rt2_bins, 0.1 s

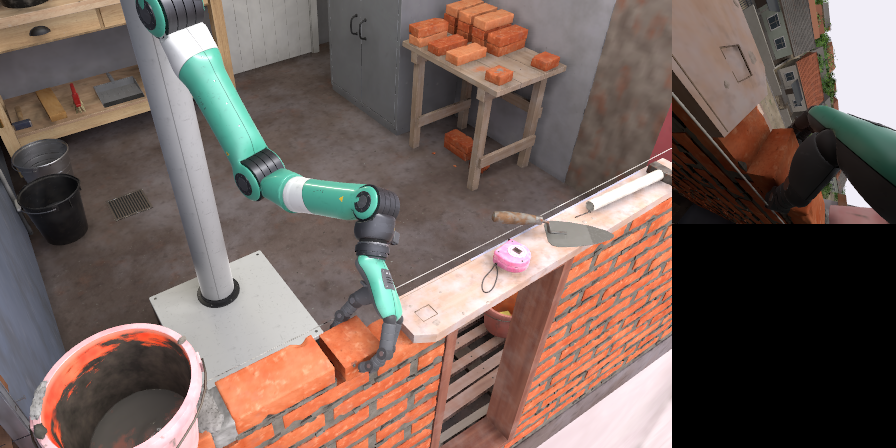R 775 16 35, -2 -65 -76, 100 3 -5, 88, tips 23 4 154, 30 113 155, 6 113 154. Camera 1339 -341 910, -65 38 -65, 53 85 -3

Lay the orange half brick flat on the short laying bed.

0 128 128 128 128 128 128 97 128 119 129 128 134 128 128 133 129
